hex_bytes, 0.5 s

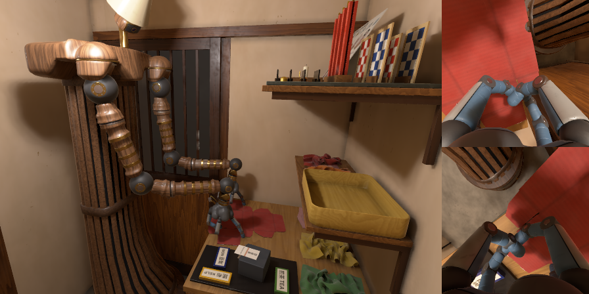R -6 785 1112, -16 99 1, 98 16 -12, 110, tips 0 10 132, 8 0 147, 2 139 161, -8 -2 148. L 39 773 1392, -23 97 -9, -90 -25 -36, 117, tips 0 -6 139, -1 -4 155, 2 -143 158, -27 0 179. Base. Camera 1624, 0 26 96, 100 -2 0

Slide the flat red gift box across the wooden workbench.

87D52188280D84398B58B8008008008008008007968247E78008008008058ED83D7F87EE8245878008008008008008007AA826817800800800800800800
